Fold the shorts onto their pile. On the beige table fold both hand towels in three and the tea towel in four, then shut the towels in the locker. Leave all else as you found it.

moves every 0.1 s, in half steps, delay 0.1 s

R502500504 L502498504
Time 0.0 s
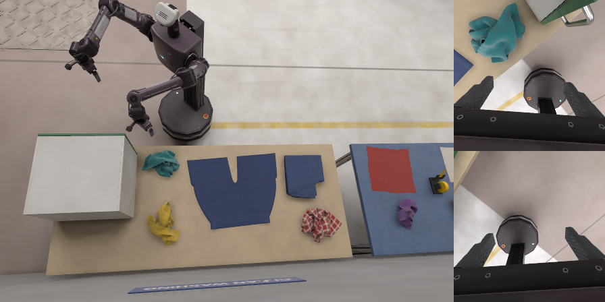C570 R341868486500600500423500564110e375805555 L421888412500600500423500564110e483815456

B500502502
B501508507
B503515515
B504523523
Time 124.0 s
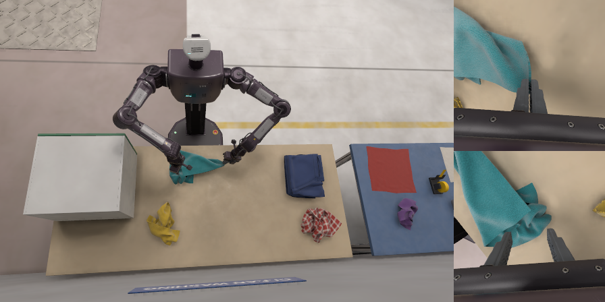C570 R473923361510599497464501407050e412811393 L544946381460591487591541503002e614835431

R508578503497494494500e501566492
R504546504498496496500e502542496
hold
R498498502
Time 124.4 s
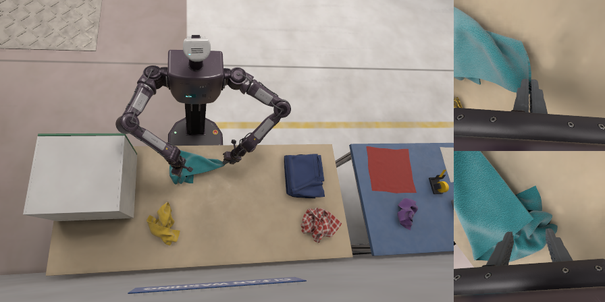C570 R475936361513599495467500406050e412823392 L544946381460591487591541503002e614836431

R498500504
hold
hold
hold
R512514501514496501500
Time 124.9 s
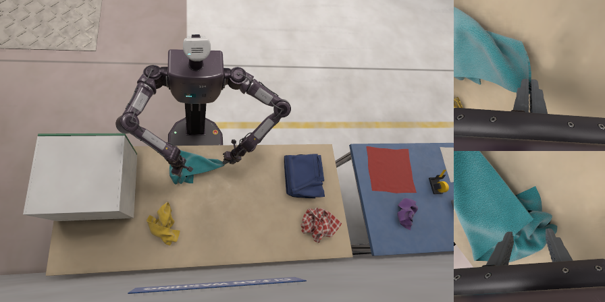C570 R475936361513599495467500406050e412823392 L544946381460591487591541503002e614836431

R524528500526490502497
R530534501530488501500
R528532501530490501500
R522530504528490501500
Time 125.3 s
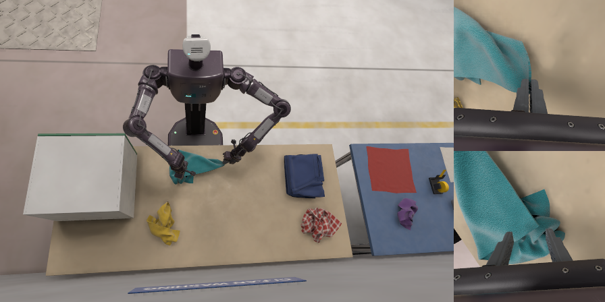C570 R480942361512599512472515405047e423828389 L544946381460591487591541503002e614836431

R517528506528490501500e588552498
R511526509524490502500e581558506
R509526509516494500500e567554512
R505526510508498499500
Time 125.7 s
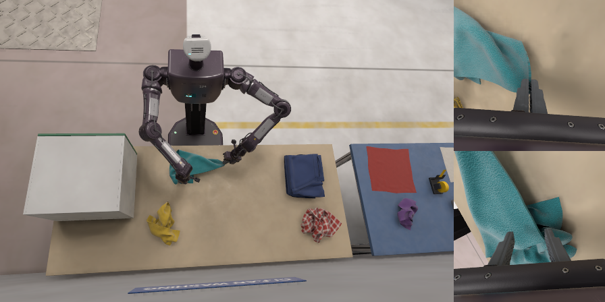C570 R484948361509594533479534408047e440838388 L544946381460591487591541503002e614836431

R503524512
R499524512
R497522510
R495520513
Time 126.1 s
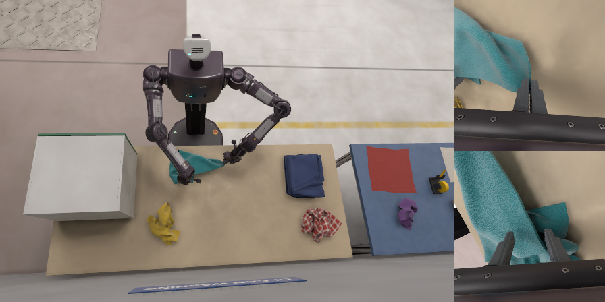C570 R486954363509593537480538410047e445844390 L544946381460591487591541503002e614836431

R495518513
R495510509
R496502504500500500497
hold
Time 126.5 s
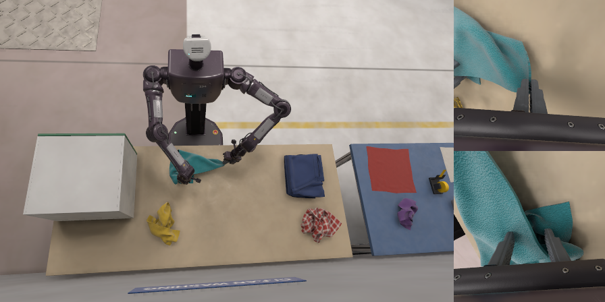C570 R485958365509593537480538410047e445847391 L544946381460591487591541503002e614836431

hold
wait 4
R496498504500500500503
hold
hold
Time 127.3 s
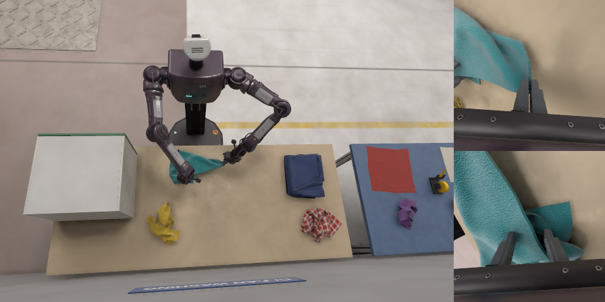C570 R485958365509593537480538410044e445847391 L544946381460591487591541503002e614836431

hold
R496498502498500500497
hold
hold
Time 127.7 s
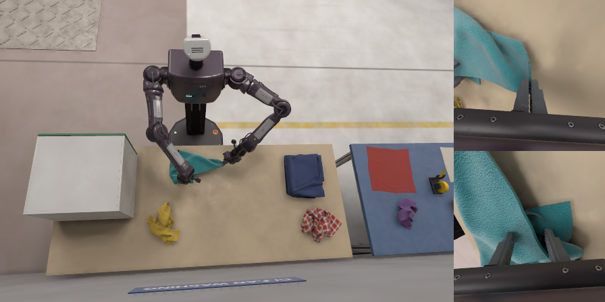C570 R485958365508593536480537410047e445847391 L544946381460591487591541503002e614836431

hold
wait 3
R499498506500500500490
R499498508500500500490
R499498508500500500490
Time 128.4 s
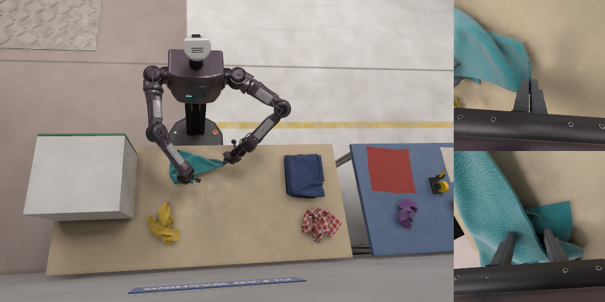C570 R485958365508593536480537409044e444846390 L544946381460591487591541503002e614836431

R497498506
R497498506
R499498508500500500490
R499498508500500500490
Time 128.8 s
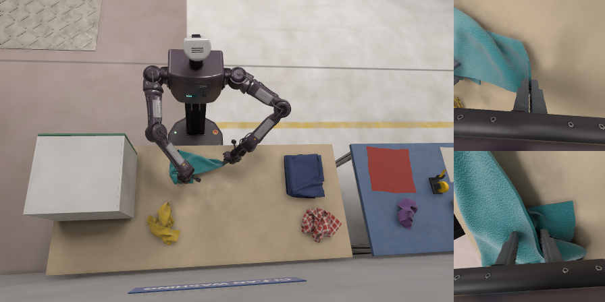C570 R485958366508593536480537409034e444846390 L544946381460591487591541503002e614836431

R499498508500500500490
R499498508500500500490
R499498506500500500493
R496498504500500498493
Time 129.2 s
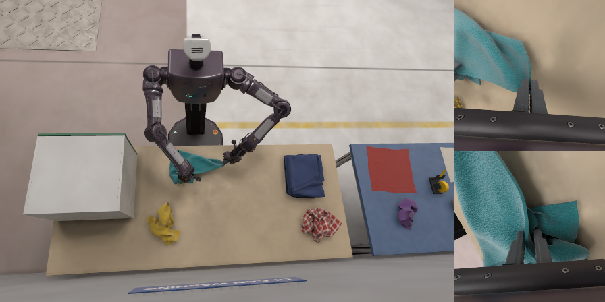C570 R485958367508593537480537410014e443846390 L544946381460591487591541503002e614836431

hold
hold
hold
hold
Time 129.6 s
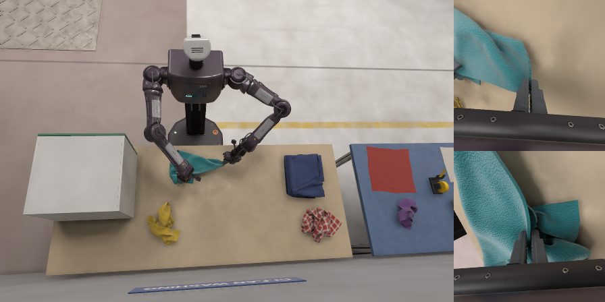C570 R485958367509593536480538410006e442846390 L544946381460591487591541503002e614836431

R498486502496498502500 L500492498496514500500
R496474500492494503500 L499484494490528501500
R494468499490494503500 L497478490488532501500
R494466499490494503500 L497474490488532499500
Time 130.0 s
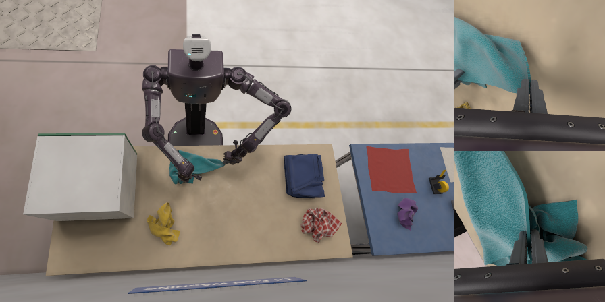C570 R485955366506594533482534408006e440843389 L544944380458590489590541489002e614835431

R494462499492494503500 L497470490488534499500
R496458498492494501500 L497468492490534501500
R494456497490494503500 L499466490490534501500
R494454497490494503500 L499464488488534501500
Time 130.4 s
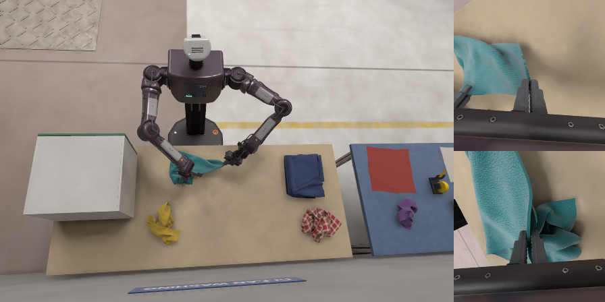C570 R484946365504596527485527405006e435837388 L544938377455589492584539463002e614831430

R496450498492494503500 L497462488488532501500
R496448498492494503500 L497460488490532499500
R494448497490494501500e488460497 L497456486488534499500e493472485
R494446497490494501500e488458501 L499454486488534501500
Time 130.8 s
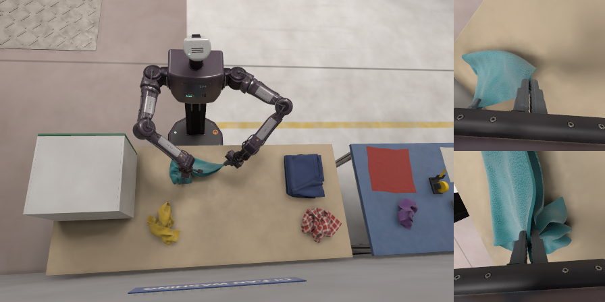C570 R484936364501598520489520403006e431829388 L544930374454588496572535440002e613827429

R493442495492496499500e486460503 L497452486486532501500
R495438494494494497500 L497448484484530500500
R495432494493494495500 L497442484484530500500
R495426494491494495500 L496436482484530502500
